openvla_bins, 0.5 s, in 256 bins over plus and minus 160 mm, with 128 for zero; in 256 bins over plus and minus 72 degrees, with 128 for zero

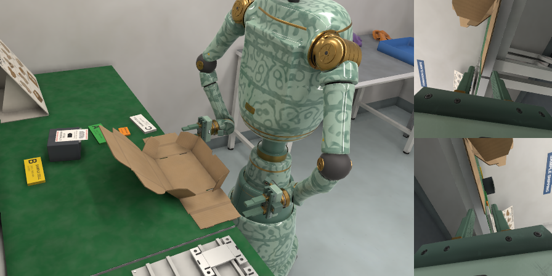R -96 -19 1642, -88 20 -43, 7 -85 -53, 36. L 135 238 1275, -89 19 -42, -7 84 53, 36. Base. Camera 880, 7 -84 -54

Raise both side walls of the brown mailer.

114 131 121 128 128 129 84 110 132 120 128 129 129 84 128 128 128
